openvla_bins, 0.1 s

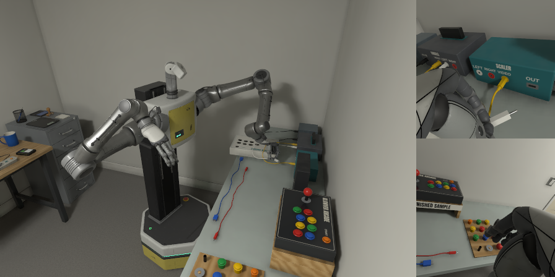R -169 72 1093, 26 84 48, 55 28 -79, 104, tips 9 -10 133, 25 112 135, 7 113 135, -11 113 131. L 393 125 1555, 18 97 15, -86 23 -45, 0, tips 18 -43 123, 19 -59 124, 7 -47 71, -11 -46 63. Base. Camera 904, -1 -88 -47

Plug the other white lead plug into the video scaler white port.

128 128 128 128 128 128 255 128 128 128 128 128 128 128 128 128 128 128 128 135 124 135 129 116 121 1 128 128 128 128 128 128 128 128 128 128 128 128 128 128 128
